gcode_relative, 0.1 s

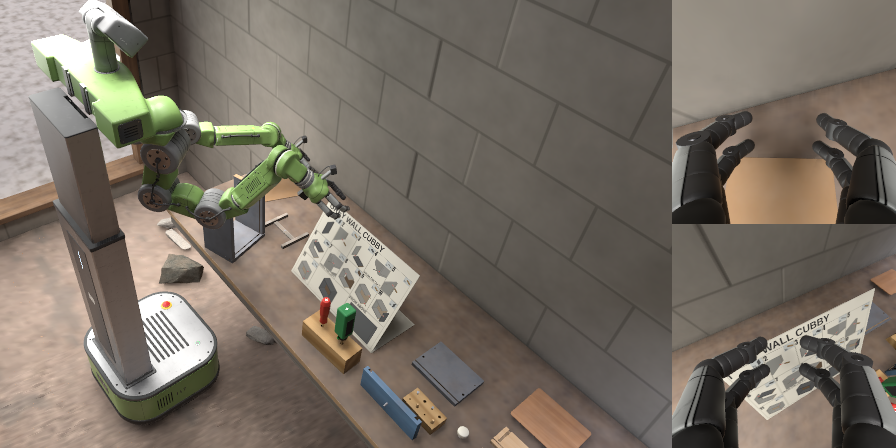R 454 -552 1153, 62 -35 -71, -49 -87 0, 35, tips 18 -26 146, 18 26 146, -18 26 147, -18 -25 147. L 738 -74 869, 61 -22 -76, -34 -94 0, 71, tips 18 44 146, 18 -43 146, -18 -43 146, -18 43 146. Base. Camera -541 -1514 2340, 53 52 -67, 75 -66 8

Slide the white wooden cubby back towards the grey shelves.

T1 G91 G1 X0.0 Y0.0 Z0.0 A0.0 B0.0 C0.0 S35.3
T2 G91 G1 X0.4 Y0.9 Z-4.9 A0.0 B0.0 C0.0 S71.1
